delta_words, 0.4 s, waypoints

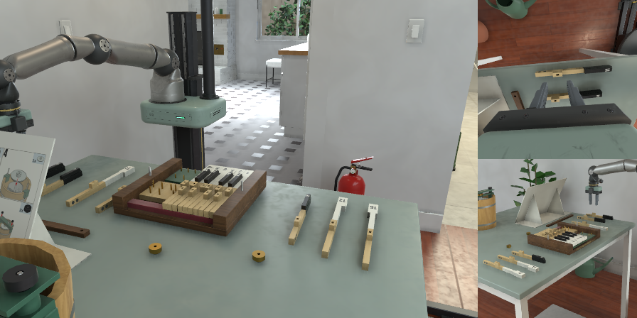R -621 362 1021, 0 100 0, 37 0 93, 38. Base. Camera 464, 0 34 94, 100 0 0

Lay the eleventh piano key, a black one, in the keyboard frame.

R left 6 down 72 away 3 tipaway 0 B500500500
